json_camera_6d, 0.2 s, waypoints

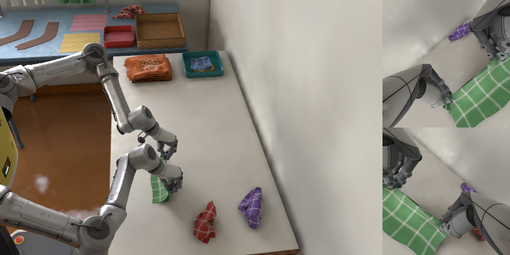R -83 233 1553, -8 74 66, 97 -9 22, 0, tips 17 39 135, 25 53 135, 7 52 136, -11 51 131. L -106 124 1674, -8 74 67, -100 -3 -9, 0, tips 17 -42 135, 21 -56 136, 5 -52 136, -11 -52 132. Base. Camera 1288, 2 -74 -68
{"right": {"position": [-0.083, 0.233, 1.553], "rotation": [-0.225, -0.662, 0.715, 0.971, -0.093, 0.219], "gripper": 0.000, "thumb": [0.017, 0.039, 0.135], "index": [0.025, 0.053, 0.135], "middle": [0.007, 0.052, 0.136], "ring": [-0.011, 0.051, 0.131]}, "left": {"position": [-0.106, 0.124, 1.674], "rotation": [0.044, 0.676, -0.735, -0.995, -0.033, -0.090], "gripper": 0.000, "thumb": [0.017, -0.042, 0.135], "index": [0.021, -0.056, 0.136], "middle": [0.005, -0.052, 0.136], "ring": [-0.011, -0.052, 0.132]}, "base": [0.000, 0.000, 0.000]}

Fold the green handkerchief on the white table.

{"right": {"position": [-0.067, 0.240, 1.561], "rotation": [-0.225, -0.662, 0.715, 0.970, -0.081, 0.231], "gripper": 0.000, "thumb": [0.019, 0.064, 0.125], "index": [0.021, 0.040, 0.129], "middle": [0.006, 0.044, 0.132], "ring": [-0.011, 0.051, 0.131]}, "left": {"position": [-0.090, 0.129, 1.683], "rotation": [0.043, 0.679, -0.733, -0.994, -0.046, -0.101], "gripper": 0.000, "thumb": [0.021, -0.070, 0.124], "index": [0.021, -0.038, 0.129], "middle": [0.005, -0.045, 0.132], "ring": [-0.011, -0.052, 0.132]}, "base": [0.000, 0.000, 0.000]}
